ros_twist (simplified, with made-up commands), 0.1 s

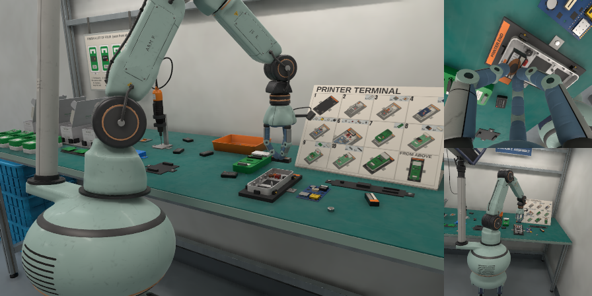R 342 -246 887, 0 0 -100, -100 0 0, 7, tips 0 -22 146, 5 3 146, -6 3 146. Base. Camera -577 -651 1172, 81 54 -25, 55 -84 -4

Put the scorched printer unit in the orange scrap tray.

twist: {linear: {x: 0.020, y: 0.024, z: -0.002}, angular: {x: 0.00, y: 0.01, z: 0.52}}
gripper: {position: 0.000}
thumb: {thumb_x: 0.000, thumb_y: 0.000, thumb_z: 0.000}
index: {index_x: 0.000, index_y: 0.000, index_z: 0.000}
middle: {middle_x: 0.000, middle_y: 0.000, middle_z: 0.000}
cmd_vel: {linear: {x: 0.000, y: 0.000}, angular: {z: 0.00}}
